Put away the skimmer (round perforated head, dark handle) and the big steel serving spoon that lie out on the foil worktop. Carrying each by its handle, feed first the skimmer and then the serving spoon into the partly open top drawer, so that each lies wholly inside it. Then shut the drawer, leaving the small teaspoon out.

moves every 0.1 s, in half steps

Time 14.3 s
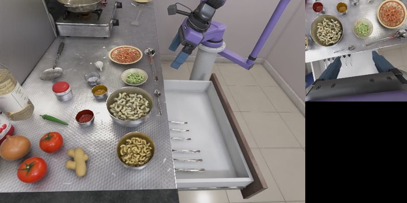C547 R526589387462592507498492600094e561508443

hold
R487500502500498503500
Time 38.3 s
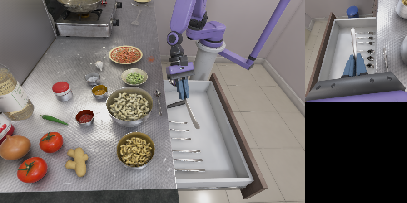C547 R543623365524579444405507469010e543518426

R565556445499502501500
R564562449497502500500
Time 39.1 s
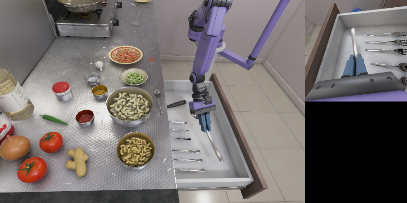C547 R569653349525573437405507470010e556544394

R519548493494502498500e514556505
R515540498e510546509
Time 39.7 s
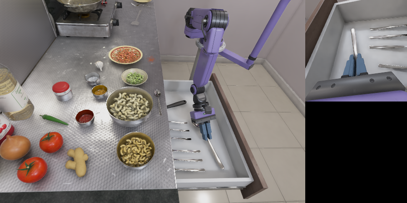C547 R573665347526570434405507471010e558558396

hold
R500500500
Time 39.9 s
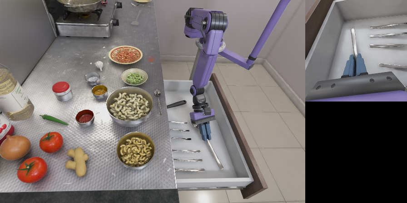C547 R573666348526570434405507470010e558559396

hold
hold
R500500500500502500521
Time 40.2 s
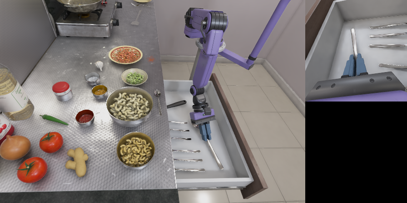C547 R573666348526570434405507470010e558559396

hold
R500500500500500500500
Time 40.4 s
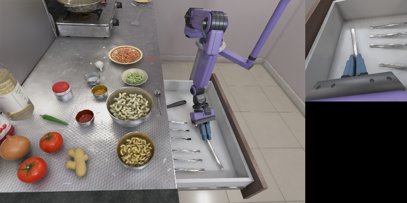C547 R573666348525570434405507471010e559559396

hold
hold
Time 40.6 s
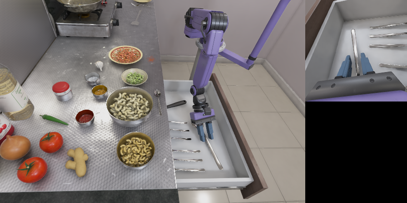C547 R573666347526570434405507471031e558559395

hold
R500492500
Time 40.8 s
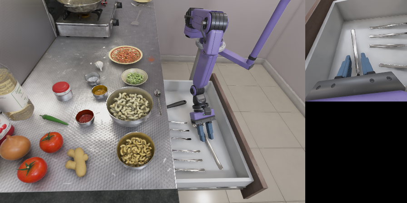C547 R573666347526570434405507471031e558559396

R503474497501500499500
R509452490502500494500
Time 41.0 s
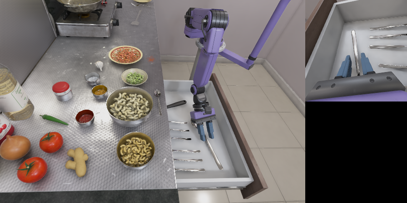C547 R573664347526570434405508471031e558557396

R519434479506500487500
R523422465510502482500
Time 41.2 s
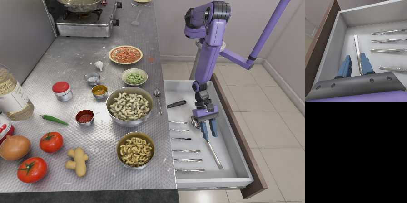C547 R575656345529571435405513471031e559550398

R524418452513504482500
R521418441513508488500
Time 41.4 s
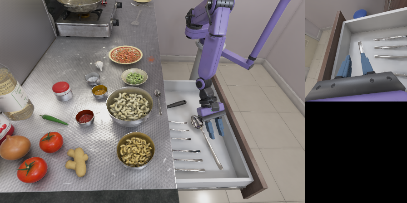C547 R578647340533572439406521474031e559543399

R512420433512514495500
R508422427509518502500
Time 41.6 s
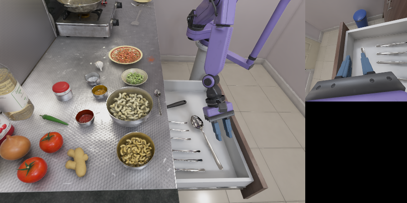C547 R579638333531574441405524479031e561537399

R510426426505522510500
R518436428502526513500
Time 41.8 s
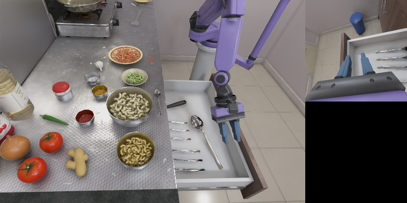C547 R580630324524576440403520487031e565532399

R533452436501528514500
R545468449502530515500
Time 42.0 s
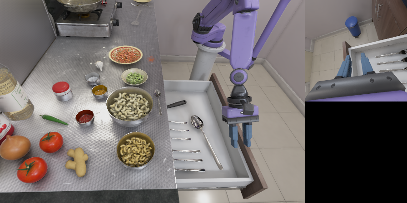C547 R584625317513578438401515498031e572530398

R552486463504532514500
R551500476502534513500
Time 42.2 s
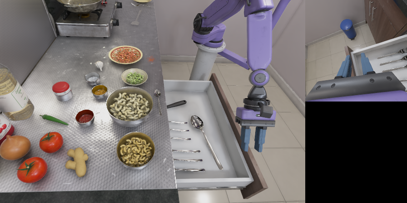C547 R590623313501579439401509510031e578532397

R544506483501536511500
R539510489496536510500
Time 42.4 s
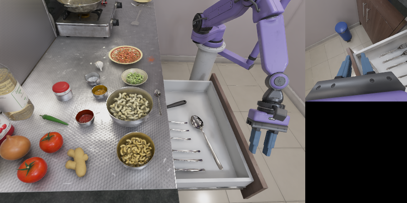C547 R595623311489579439403505524031e584536396

R535514494492534509500
R533518499489534509500
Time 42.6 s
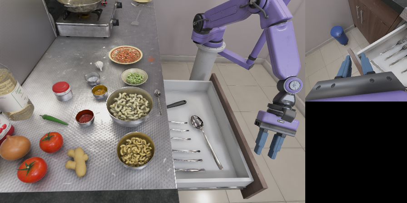C547 R599625310479577439407503536031e590541395

R533522508488536508500
R532528515489536506500
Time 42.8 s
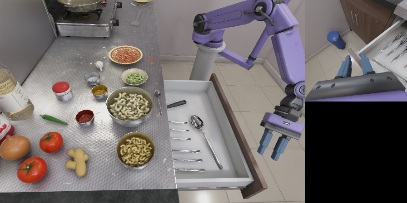C547 R603627311468573440413502548031e596545394

R533536524491534508500
R532540531491534510500
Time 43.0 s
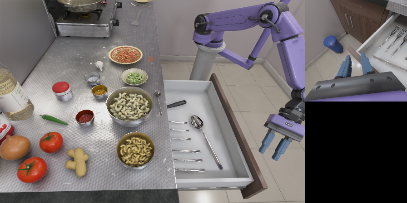C547 R606631314458570442420501560031e602550392

R528544535492534509500
R525548538492536509500
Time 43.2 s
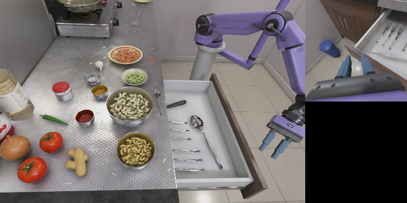C547 R609636317448566446428501569031e609556392

R522552538495536509500
R522552538495534509500
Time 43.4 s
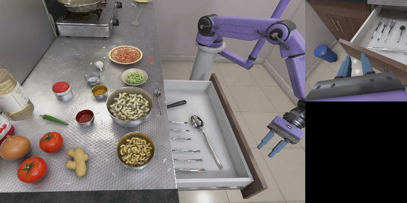C547 R612641322439563452438500579031e615562390

R515552537496534507500
R508552534498530506500
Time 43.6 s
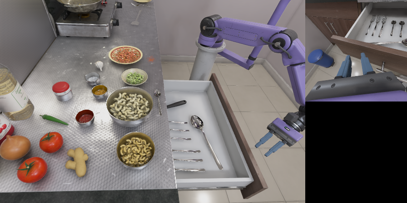C547 R614647326431560459449500586031e620569389

R496548526499526504500
R487542518499518501500
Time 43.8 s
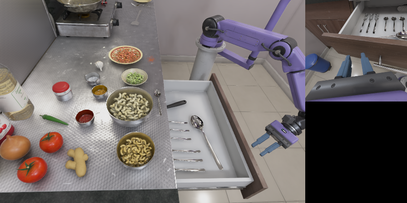C547 R613653329426558466458500591031e623575387

R481530510499510501500
R483518504
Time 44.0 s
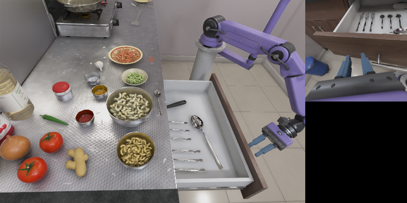C547 R611656330424557469462500593031e623578387

R492508501
hold
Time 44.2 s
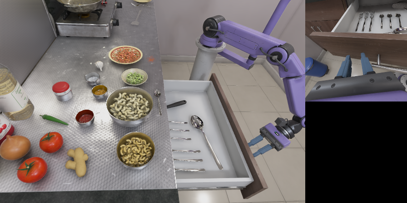C547 R610657330424557469463500593031e622578386

hold
R486500501
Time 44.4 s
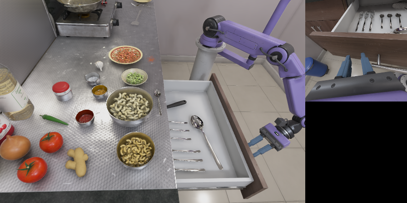C547 R610657330424557469462500593031e622578386

R472500499
R466500499
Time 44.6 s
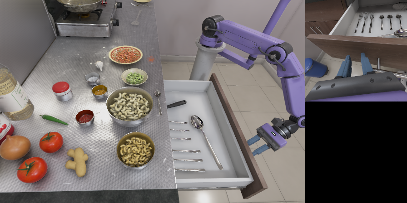C547 R607657330424558469462500593031e620578386

R466500499
R450500499500502500500
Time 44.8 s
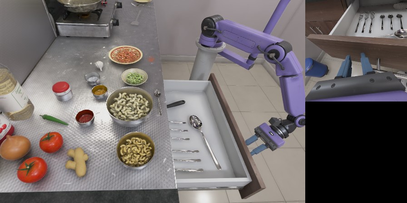C547 R604657330425558468462501592030e619576386

R438500498
R426500499
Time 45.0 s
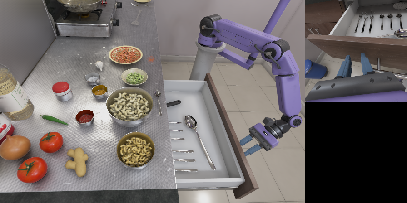C547 R597657330425558469462501593031e615575386

R418500499e446490498
R408500498
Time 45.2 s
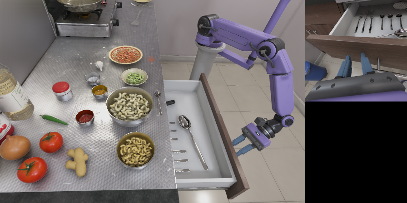C547 R589657330425558469462501592030e610574385

R405500499
R405502499
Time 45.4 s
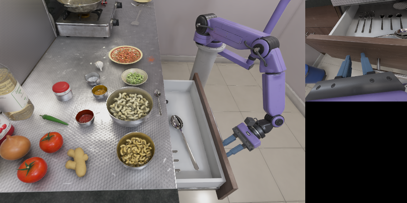C547 R579657329425558469462501593031e604572385

R406502500
R406502500
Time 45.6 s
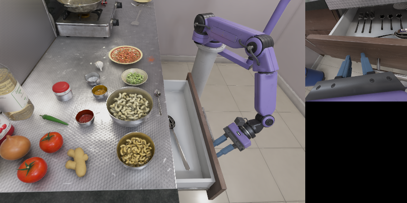C547 R570657329425558468462501592030e598571385

R406502500
R406502500
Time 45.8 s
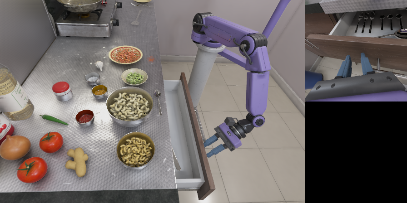C547 R561657328425558468462501592031e591570384

R406502500
R406502500
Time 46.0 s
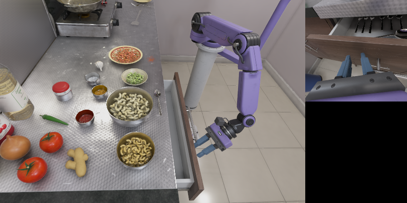C547 R552657328425558469462501592031e585570384

R406502500
R414502501
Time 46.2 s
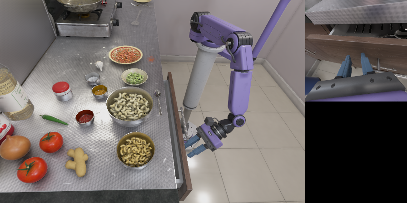C547 R543657328425558469462501592030e579569384

R422502500
R434502503
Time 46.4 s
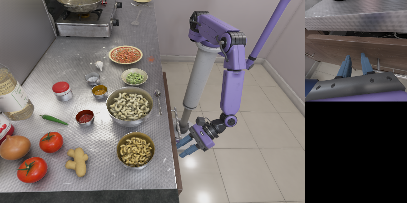C547 R535657327425558469462501592030e574569384

R444502503e462508509
R453502501
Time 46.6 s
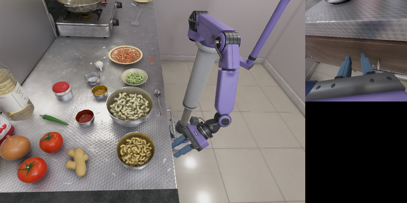C547 R530657327425558469462501592030e570570385

R458502503
R465502503
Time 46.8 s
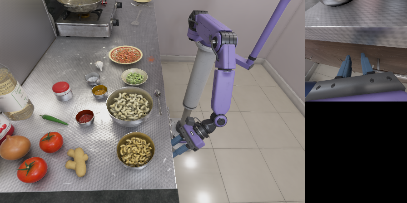C547 R527657327425558469462500592030e567570385

R470502503
R473502503
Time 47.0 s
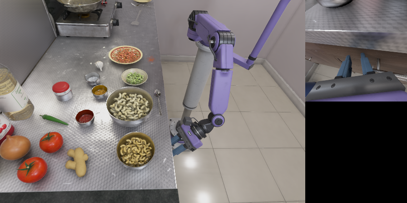C547 R525657327425558468462500592030e566570386

R475502504
R483502504
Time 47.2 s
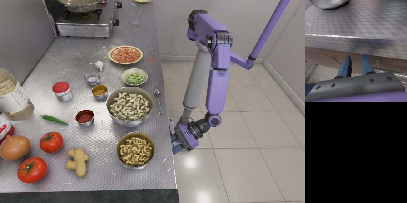C547 R522658328424558469463500593031e564571386

hold
hold
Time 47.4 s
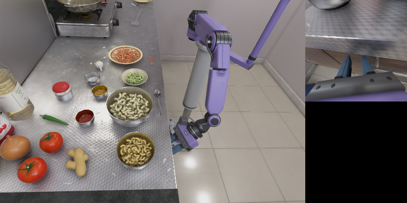C547 R522658328424558469462500593031e563571386

hold
hold
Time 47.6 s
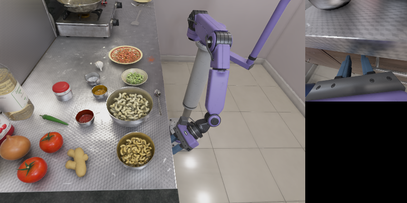C547 R522658327424558469462500593031e563571386

R520494499500500500540
R540488500
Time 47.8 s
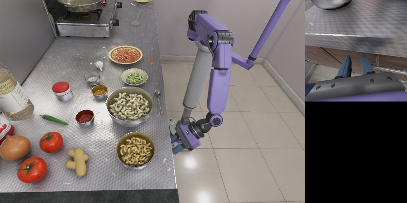C547 R525657327424558469462500593031e564570386

R564482500
R575478503
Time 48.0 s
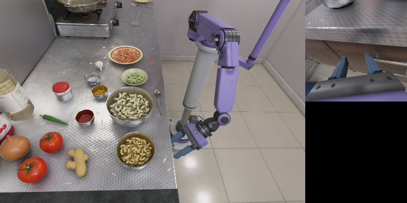C547 R532655328425558469462500593067e569568386

R577476501
R567480503
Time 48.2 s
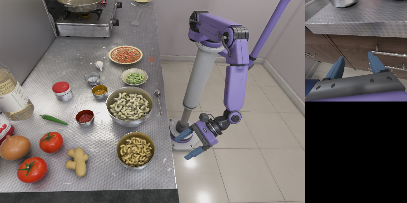C547 R540652328424558469462500593071e575566386

R552484501
R534490501
